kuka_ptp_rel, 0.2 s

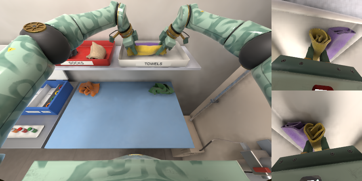R joints 100 22 -93 52 -95 78 -88, 664 -136 1199, 31 38 -87, -94 0 -34, 23. L joints 103 2 -99 39 -93 77 -80, 660 1 1203, 31 -35 -89, 94 0 33, 18. Torso joints 441. Base. Head 0 50. Camera 112 0 1474, 64 0 -77, 0 -100 0

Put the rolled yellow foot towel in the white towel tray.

R: PTP_REL {A1 -0.82, A2 -1.90, A3 0.69, A4 -3.85, A5 -0.09, A6 -2.34, A7 -1.93}
R: GRIP(21.2)
L: PTP_REL {A1 -1.15, A2 -2.23, A3 0.60, A4 -5.43, A5 0.05, A6 -2.11, A7 -3.16}
L: GRIP(16.0)
